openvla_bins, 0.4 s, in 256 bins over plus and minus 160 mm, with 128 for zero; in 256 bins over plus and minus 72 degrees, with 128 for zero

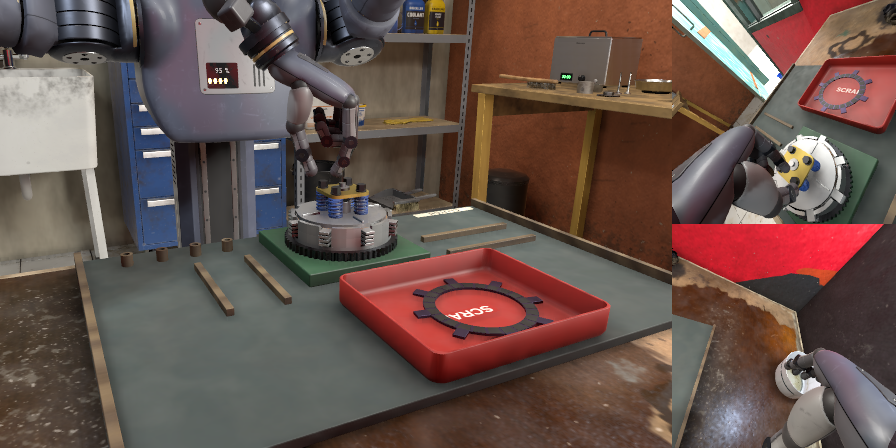R -341 -190 470, -2 95 31, 1 31 -95, 96, tips 15 -12 123, 21 106 124, 4 106 125, -13 107 122, -28 104 102. L -14 -70 690, -1 95 31, -100 -2 0, 6, tips 15 -32 124, 15 -62 125, 7 -43 74, -10 -40 66, -22 -40 59. Camera 268, 2 -95 -31

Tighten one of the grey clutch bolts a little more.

128 128 128 128 128 128 255 128 128 128 128 128 128 128 128 128 128 128 128 128 128 128 128 130 129 128 157 137 15 128 128 128 128 128 128 128 128 128 128 128 128 128 128 128
